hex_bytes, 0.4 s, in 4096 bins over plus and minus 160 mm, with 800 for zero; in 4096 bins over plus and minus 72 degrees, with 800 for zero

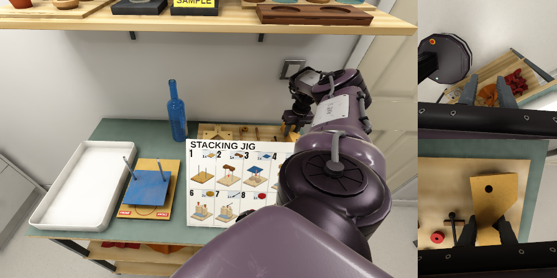R 376 614 627, 1 100 0, 100 -1 6, 31. L -433 480 -37, 0 100 0, -75 0 66, 30. Base. Head -49 46. Camera 1512, 0 72 69, 100 0 0

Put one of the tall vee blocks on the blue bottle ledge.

7BF6CE5818087FD6EFD217FB803800800800800B9D800800800800800
